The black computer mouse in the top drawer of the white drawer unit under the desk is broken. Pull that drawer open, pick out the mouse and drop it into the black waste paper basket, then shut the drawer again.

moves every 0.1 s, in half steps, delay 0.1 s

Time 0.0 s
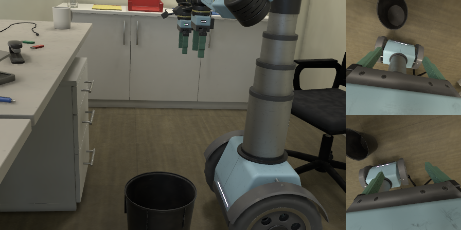C521 R515580661499600501489499599110e582526695 L527567584500600501489500599110e551517514

hold
R500502500 L500502500
R500508500e500508500 L500508500e500508500
R500518500e500518500 L500518500e500518500
R500526500e500528500 L500526500e500526500
R500532500e500534500 L500532500e500534500
R500538500e500540500 L500538500e500540500
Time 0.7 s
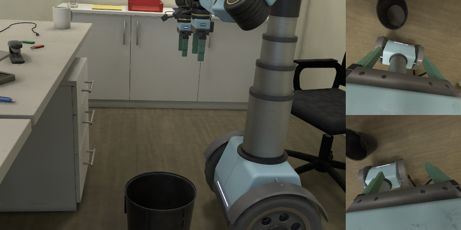C521 R515584661499600501489499599110e582532695 L527571584500600501489500599110e551523514

R500546500e500542500 L500546500e502544501
R500554500e501544498 L500552500e502544501
R500550500e501544498 L500550500e502544501
R500544500e500542500 L500544500e500542500
R500540500e500540500 L500540500e500542500
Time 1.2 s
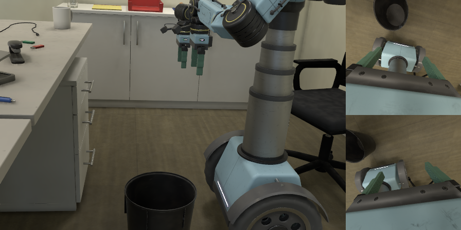C521 R515597661499600501489499599110e582543695 L527584584500600500489500599110e552535514

R500540500e500540500 L500540500e500540500
R500538500e500540500 L500540500e500540500
R500540500e500540500 L500540500e500540500
R500540500e500540500 L500540500e500540500
R500538500e500540500 L500538500e500540500
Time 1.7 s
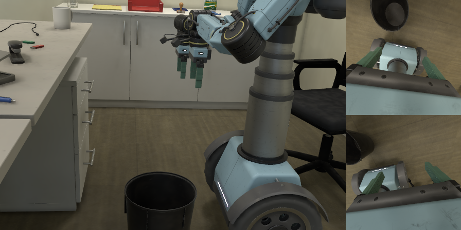C521 R515608661499600501489499599110e582554695 L527595584500600501489500599110e552545514

R500540500e500540500 L500540500e500540500
R500540500e500540500 L500540500e500540500
R500540500e500540500 L500540500e500540500
R500538500e500540500 L500538500e500540500
R500542500e500540500 L500542500e500540500
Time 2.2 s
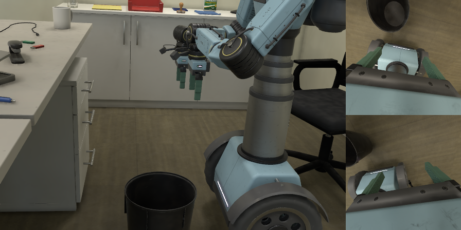C521 R515619661499600501489499599110e582565695 L527606584500600501489500599110e552556514

R500540500e500540500 L500542500e500540500
R500538500e500540500 L500538500e500540500
R500540500e500540500 L500538500e500540500
R500540500e500540500 L502538501e500540500
R500540500e500540500 L500540500e500540500
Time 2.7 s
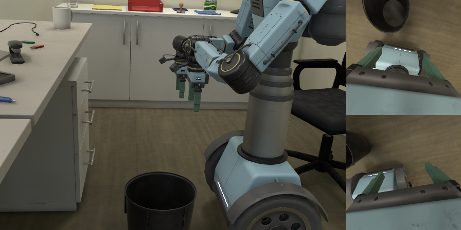C521 R515630661499600501489499599110e582576695 L527617584500600501489500599110e552567514

R500538500e500540500 L500540500e500540500
R500538500e500540500 L500540500e498540499
R500540500e500540500 L500540500e500540500
R500542500e500540500 L500540500e500540500
R500540500e500540500 L500540500e500540500
